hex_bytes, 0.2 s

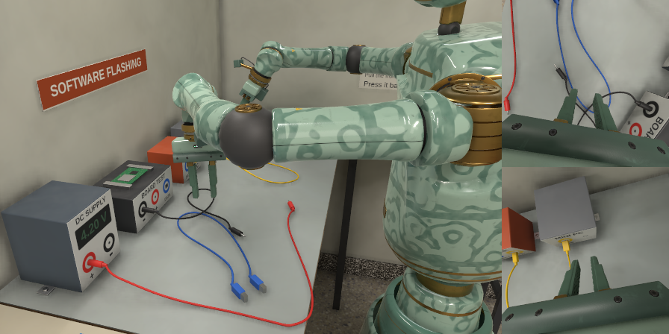R -37 384 1264, -47 87 12, 26 1 97, 20. L -101 416 778, 7 98 -19, -100 7 3, 28. Base. Camera 511, 0 42 91, 100 0 0

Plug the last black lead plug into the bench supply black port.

800800800800800800D217F079482388986062BBDE800800800
